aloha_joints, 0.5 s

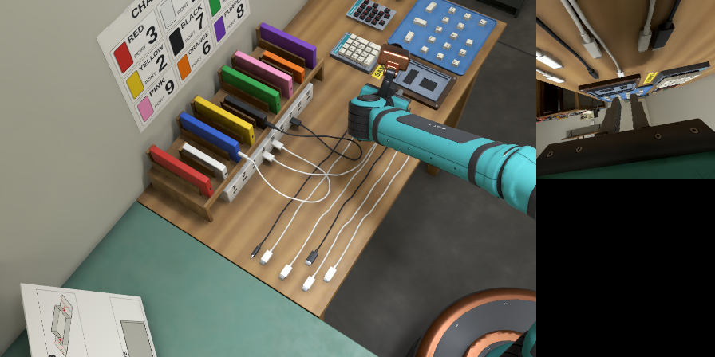R joints 20 4 116 -66 56 106, 622 -389 67, 3 -82 -57, 100 3 1, 18. Camera 380 472 1199, 30 -39 -87, -86 -51 -6
[0.355, 0.073, 2.018, -1.160, 0.978, 1.855, 0.16]

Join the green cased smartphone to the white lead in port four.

[0.356, 0.083, 2.023, -1.170, 0.980, 1.869, 0.16]
